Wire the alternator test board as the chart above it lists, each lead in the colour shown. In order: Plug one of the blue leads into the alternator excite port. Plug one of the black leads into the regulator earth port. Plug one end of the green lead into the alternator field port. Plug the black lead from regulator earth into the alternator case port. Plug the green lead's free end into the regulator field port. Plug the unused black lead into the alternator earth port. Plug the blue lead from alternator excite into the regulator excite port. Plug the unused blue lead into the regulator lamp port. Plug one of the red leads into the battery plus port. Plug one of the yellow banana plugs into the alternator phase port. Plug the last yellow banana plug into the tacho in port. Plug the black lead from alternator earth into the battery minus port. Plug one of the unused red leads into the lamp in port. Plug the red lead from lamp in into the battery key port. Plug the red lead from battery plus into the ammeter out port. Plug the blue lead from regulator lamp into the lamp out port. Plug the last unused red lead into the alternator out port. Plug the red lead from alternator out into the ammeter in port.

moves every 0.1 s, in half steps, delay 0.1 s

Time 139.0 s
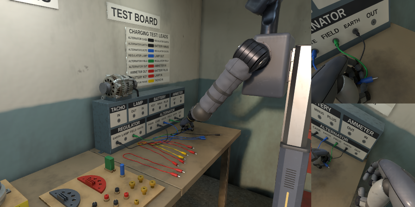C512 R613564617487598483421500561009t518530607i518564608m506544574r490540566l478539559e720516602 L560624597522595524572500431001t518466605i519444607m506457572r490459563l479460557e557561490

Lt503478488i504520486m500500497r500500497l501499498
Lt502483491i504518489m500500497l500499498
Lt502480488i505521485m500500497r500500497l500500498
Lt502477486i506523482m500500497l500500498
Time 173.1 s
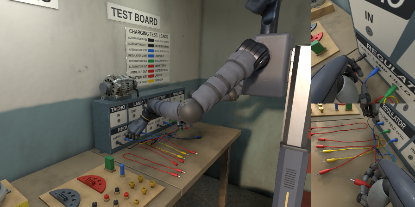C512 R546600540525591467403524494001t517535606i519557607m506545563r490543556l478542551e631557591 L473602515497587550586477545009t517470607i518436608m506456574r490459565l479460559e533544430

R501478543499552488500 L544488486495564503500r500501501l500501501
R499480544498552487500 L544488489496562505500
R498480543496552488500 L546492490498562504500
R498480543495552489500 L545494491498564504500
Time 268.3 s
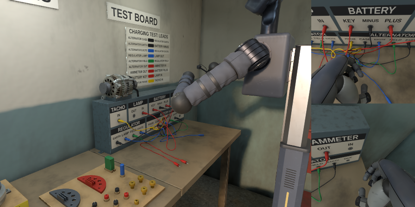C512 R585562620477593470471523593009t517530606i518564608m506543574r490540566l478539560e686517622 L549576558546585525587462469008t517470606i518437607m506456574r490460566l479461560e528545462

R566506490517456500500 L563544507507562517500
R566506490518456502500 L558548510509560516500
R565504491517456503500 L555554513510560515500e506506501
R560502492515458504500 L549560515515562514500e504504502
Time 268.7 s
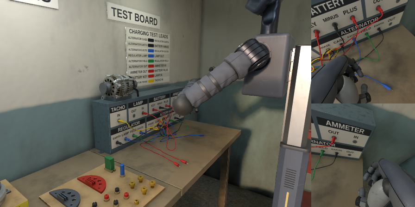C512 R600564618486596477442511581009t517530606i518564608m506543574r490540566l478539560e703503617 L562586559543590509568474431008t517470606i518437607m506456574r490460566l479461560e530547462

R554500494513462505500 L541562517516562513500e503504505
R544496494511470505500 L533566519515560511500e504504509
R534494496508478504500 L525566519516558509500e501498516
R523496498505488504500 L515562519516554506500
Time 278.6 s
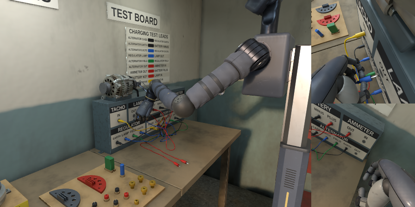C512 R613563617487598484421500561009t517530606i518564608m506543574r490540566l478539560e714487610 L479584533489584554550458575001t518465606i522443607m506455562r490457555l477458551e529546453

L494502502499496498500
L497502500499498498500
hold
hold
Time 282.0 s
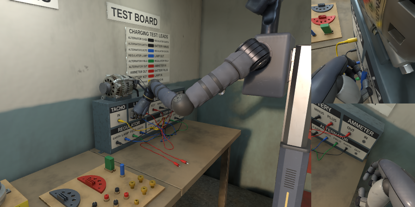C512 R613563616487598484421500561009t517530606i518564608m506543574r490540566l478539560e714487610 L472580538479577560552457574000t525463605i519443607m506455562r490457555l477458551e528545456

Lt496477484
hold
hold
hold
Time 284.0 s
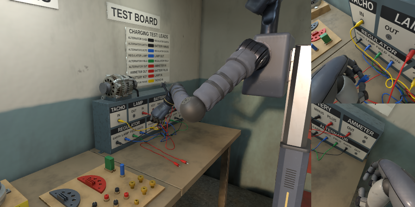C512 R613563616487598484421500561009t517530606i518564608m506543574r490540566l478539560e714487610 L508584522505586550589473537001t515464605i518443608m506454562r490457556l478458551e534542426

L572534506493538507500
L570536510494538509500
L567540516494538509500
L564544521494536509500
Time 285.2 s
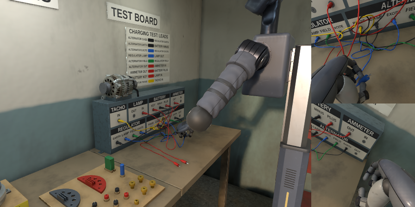C512 R613563616487598484421500561009t517530606i518564608m506543574r490540566l478539560e714487610 L546614536517594530592496461001t516465606i518443608m506455563r490457556l478458551e541555434

L517534520502518506500t503485493i504516488
L511526519500512503500t502489496i503512491
L506520515t502490496
L506516513e503506515
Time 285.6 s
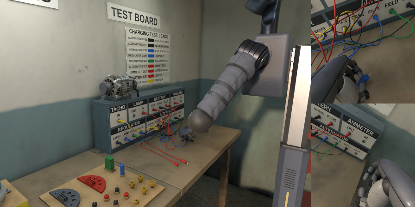C512 R613563616487598484421500561009t517530606i518564608m506543574r490540566l478539560e714487610 L549621540516595528587500450001t517465606i518443608m506455563r490457556l478458551e543557438

L506512508e501504509
L503506505e502502506
L501504502e501502502
hold
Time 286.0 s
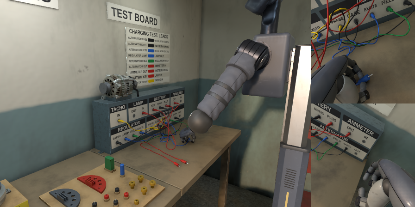C512 R613563616487598484421500561009t517530606i518564608m506543574r490540566l478539560e714487610 L550623542516595528587500450001t517465606i519443607m506455563r490457556l478458551e543558440

hold
hold
hold
hold
L500500500503500500500t501490496i502511493
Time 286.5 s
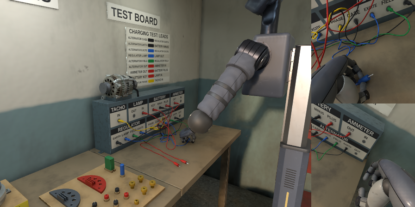C512 R613563616487598484421500561009t517530606i518564608m506543574r490540566l478539560e714487610 L550623542516595528587500450001t517465606i519443607m506455563r490457556l478458551e543558440

L500502500t501496498i501505497
Lt500501500i499500500
Lt500502500i499498500
Lt500503500i500497500
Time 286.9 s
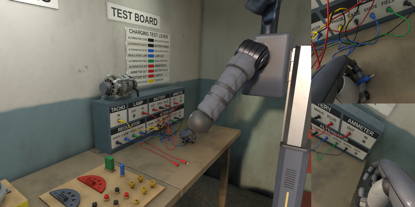C512 R613563617487598484421500561009t517530606i518564608m506543574r490540566l478539560e714487610 L550623542516594529587500450003t517467606i518442607m506455563r490457556l478458551e544558439

Lt500504501i500497500
Lt500502500
Li499498500m500500502r500501501l500501501
Li499498500m500501506r500500503l501502505
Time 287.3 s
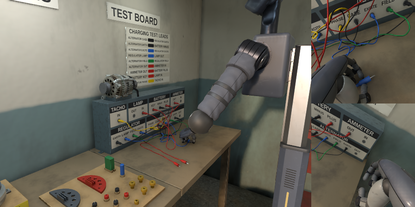C512 R613563617487598484421500561009t517530606i518564608m506543574r490540566l478539560e714487610 L550623542516594529587500450008t517470606i518439607m506455563r490457556l477458551e544558439

Lt500496500i500504501m500501511r500502510l501503509
L500502497500494500500t500495500r500502509l501502507
L502504496500490500500i501505500
L503502498500492500500t500499500i500501499
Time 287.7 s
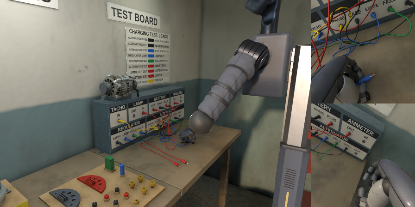C512 R613563617487598484421500561009t517530606i518564608m506543574r490540566l478539560e714487610 L550624542515594530588500453002t517466606i518441608m506457574r490460566l478461559e545559439

L502502499t501492495i502510494m500500499r500500499l501500499
Lt503482489i504519487m500500497r500500497l501500497
Lt504475483i506524482m500500497
Lm500500497r500500497l501500497
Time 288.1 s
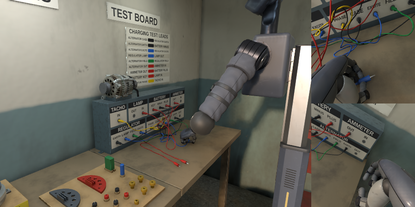C512 R613563617487598484421500561009t517530606i518564608m506543574r490540566l478539560e714487610 L550624541515594530589500455000t517464605i519443607m506456571r490460563l479461557e545560439

L500498500t504475483i506524482m500500497r500500497
L500494500m500500497l501499498
L500486500m500500497r500500497l500500498
L500480500
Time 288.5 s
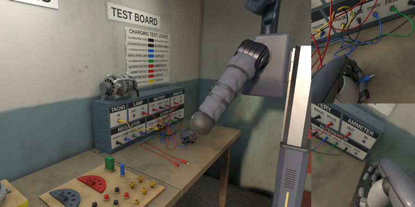C512 R613563617487598484421500561009t517530606i518564608m506543574r490540566l478539560e714487610 L551623541515594530589500455000t517463605i519443607m506456568r490460560l479461554e545559439

L499476498m500500497r500499497l500500498
L499474498
L500474500
L500484500m500499498r500499498l500499499
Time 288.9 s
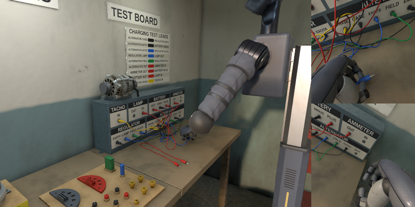C512 R613563616487598484421500561009t517530606i518564608m506543574r490540566l478539560e714487610 L551617541515594530589500455000t517463605i518443607m507456565r490459558l479461552e544558438

L500494500
hold
Li506525481r499499499l500499499
L500498500
L499492498
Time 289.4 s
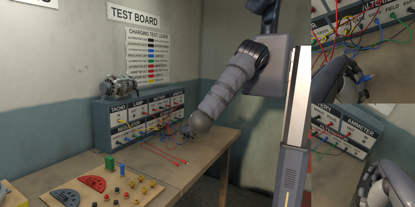C512 R613563617487598484421500561009t517530606i518564608m506543574r490540566l478539560e714487610 L551616541515594530589500455000t517463605i519443607m507455563r490458556l478459551e544558438

L495482496e488488496
L488466489e480480489
L479450483500498500500e476474483
L467436477499492498500
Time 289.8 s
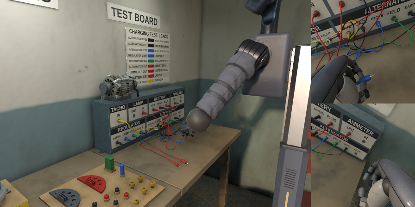C512 R613563617487598484421500561009t517530606i518564608m506543574r490540566l478539560e714487610 L548610539514594530589501455000t517463605i519443607m507455563r490458556l478459551e540554436

L455428473498484494500
L443428471498470490500
L436434471500458486500
L430440473500452483500e482476495
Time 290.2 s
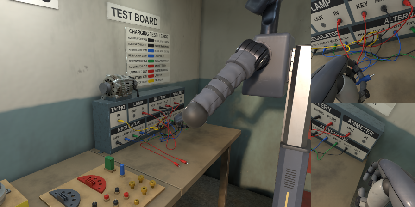C512 R613563616487598484421500561009t517530606i518564608m506543574r490540566l478539560e714487610 L537595533515594532596494475000t518463605i519443608m507455563r490458556l478459551e536548432

L423446473500448483500e480476499
L418454477501446484500e483482504
L414460477503446483500
L411466481506448484500
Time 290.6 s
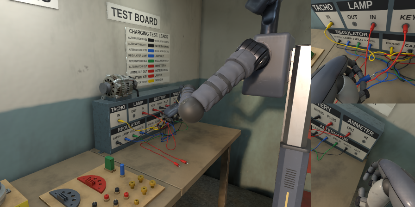C512 R613563617487598484421500561009t517530606i518564608m506543574r490540566l478539560e714487610 L519584528513591539597481513000t518463605i519443608m507455563r490458556l478459551e532544432

L408472486507446485500
L405482493507446485500
L405488500510446486500
L406498509511446488500e490504541
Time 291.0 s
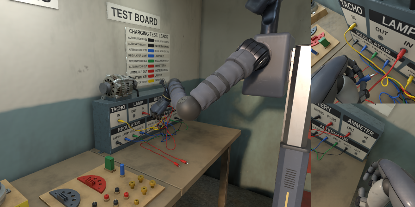C512 R613563616487598484421500561009t517530606i518564608m506543574r490540566l478539560e714487610 L499580527505587548582469548000t518463605i518443608m507455563r490458556l478459551e530544437

L411508516512448489500e489504551
L426514520511454492500
L444518522511462495500
L465516520506476498500
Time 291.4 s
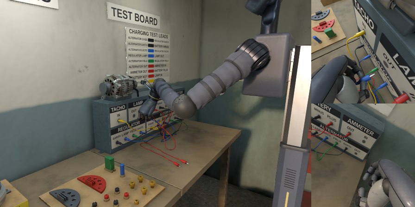C512 R613563617487598484421500561009t517530606i518564608m506543574r490540566l478539560e714487610 L482582531494583556559458569000t518463605i518443608m507455563r490458556l478459551e529546448

L480510514502488499500
L492504506
hold
L499500498
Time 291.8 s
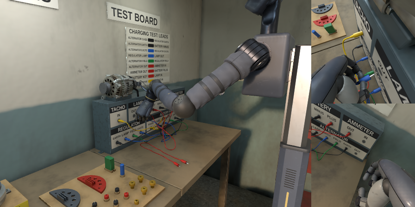C512 R613563617487598484421500561009t517530606i518564608m506543574r490540566l478539560e714487610 L479583533491583556555457572000t518463605i518443608m507455563r490458556l478459551e529546452

hold
hold
hold
hold
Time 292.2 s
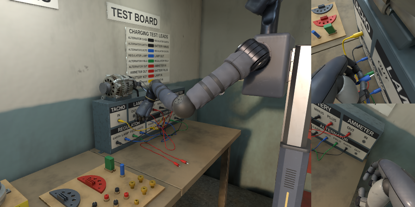C512 R613563617487598484421500561009t517530606i518564608m506543574r490540566l478539560e714487610 L479584533491583556555457572000t518463605i518443608m507455563r490458556l478459551e529546452

hold
L498498501
L495498503
L492498506
L492498506
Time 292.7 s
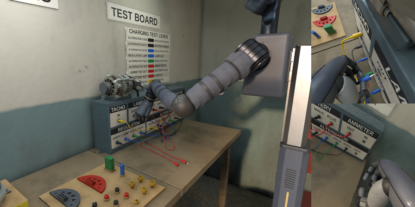C512 R613563616487598484421500561009t517530606i518564608m506543574r490540566l479539560e714487610 L478583534491583556555457572000t518463605i518443608m507455563r490458556l478459551e529546453

L492498506501498502500
L493500505
L493498505501498502500
L492496503503498505500
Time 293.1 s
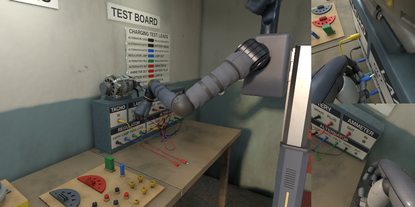C512 R613563616487598484421500561009t517530606i518564608m506543574r490540566l478539560e714487610 L476583535490582556555458572000t518463605i518443608m507455563r490458556l478459551e529545454

L490492502506496508500
L490488502507496510500t503478485i506524482r500499500l500499500
L487486506510494510500i506524481
L482488513511494512500t504477483i506525479
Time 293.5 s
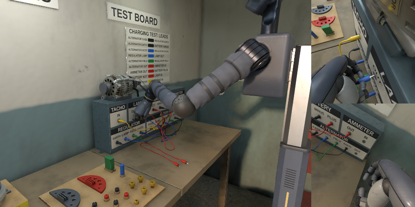C512 R613563616487598484421500561009t517530606i518564608m506543574r490540566l478539560e714487610 L475582535483579559555457572000t516463605i518443608m507455563r490457556l478458551e529546453

L477488516t505477483
L478490518503498505500
L481490515
L483490517
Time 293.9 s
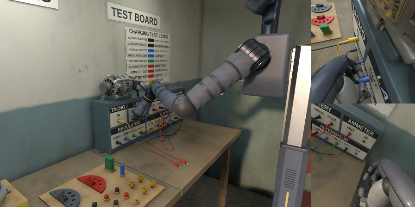C512 R613563616487598484421500561009t517530606i518564608m506543574r490540566l479539560e714487610 L473581536479577561554457572000t515463605i518442608m507455563r490457556l478458551e530547454

hold
L488494511
hold
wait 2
L495494506t503487492i503515491
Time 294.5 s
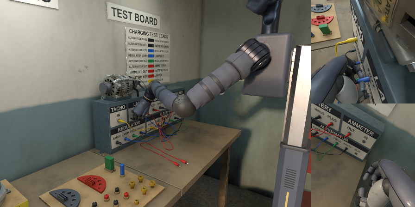C512 R614563616487598484421500561009t517530606i518564608m506543574r490540566l478539560e714487610 L472581537479577561554458572000t515463605i518442608m507455563r490457556l478458551e529547455

L501494502t500501500i500501500
L504494499t500502500i500499500
L504494499t500503500i500498500
L507492495t500503500i500497499e494492492
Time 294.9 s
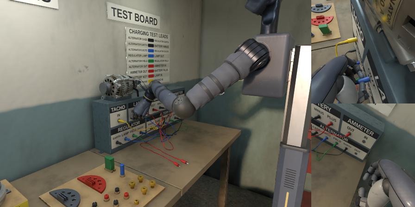C512 R613563617487598484421500561009t517530606i518564608m506543574r490540566l478539560e714487610 L473581537479576561555457572002t515465605i518440609m507455563r490457556l478458551e530547454

L509486489499502498500t500504500i499496499m500501503r500501502l500501501
L513478476497510500500t501503501m500500506r500500504l501502505
L518470463493520500500t502504501i499496500m500501507r500501505l501501503
L527466452488536501500t501511501i499490499m500500506r500503505l501501505
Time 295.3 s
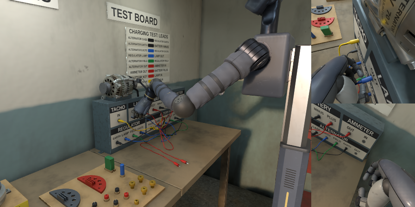C512 R613563617487598484421500561009t517530606i518564608m506543574r490540566l478539560e714487610 L475577534482577561558458570008t515469606i517436608m507456568r490457559l478460554e528544447

L535464442483550504500t499517505i498483505m500500505r500503504l500500503
L540468438482560505500t497518511i498482510r500502503
L544472438480564507500t498512509i499489508r500500502l500500502
L547478438481564508500i500496504r500500502
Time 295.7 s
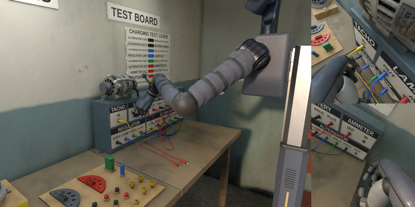C512 R613563616487598484421500561009t517530606i518564608m506543574r490540566l478539560e714487610 L483570521501584554582468547037t514488615i515416616m507456573r490461564l478460557e528537429

L548482440481564511500t499502501e511438407
L549488441483562514500t501501501r500499501l501501501e516430411
L551490440486562515500m500500501
L551490440486562515500
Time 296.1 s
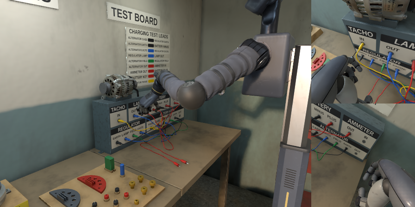C512 R613563617487598484421500561009t517530606i518564608m506543574r490540566l478539560e714487610 L495567507515591538598481508041t514492617i515415618m506456574r490460566l478460559e532522409

L551490440488562518500
L551490440491562518500
L550490443493560517500
L545490449495552518500
